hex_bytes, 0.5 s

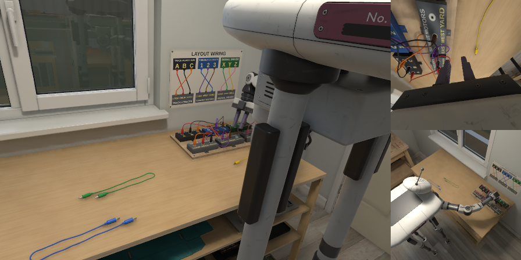R 239 480 1146, -25 93 -28, 75 1 -66, 26. Base. Camera 616, 3 41 91, 100 -7 0

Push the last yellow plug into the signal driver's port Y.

73384FAA78783E78A6C35800800800
